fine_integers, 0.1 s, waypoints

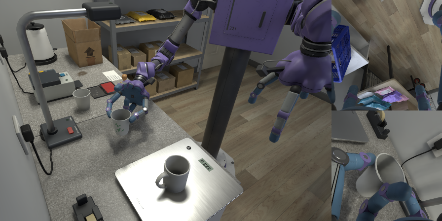R 741 -386 117, 96 4 -26, 4 -100 0, 63, tips 0 -40 178, 139 0 161, 0 43 180, 26 0 113. L 760 145 310, -10 14 -99, -42 -90 -8, 195, tips 0 110 179, 110 0 179, 0 -110 179, -110 0 179. Camera 1323 -65 642, -78 -20 -60, -30 95 8
74120,-38624,11704,-24792,-500,-18914,6307,0,-3979,17846,13899,-1,16111,-6,4289,18034,2579,0,11320,76050,14503,31033,-29521,6499,1951,19540,0,10975,17883,10985,0,17878,0,-10985,17878,-10985,1,17878

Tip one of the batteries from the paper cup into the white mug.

74155,-38521,11116,-24850,-670,-18918,4914,0,-3015,17500,13945,-1,16088,9,2957,17612,2568,0,11322,76016,14493,31061,-29506,6416,1847,19540,0,10979,17881,10987,0,17877,0,-10987,17877,-10987,1,17877
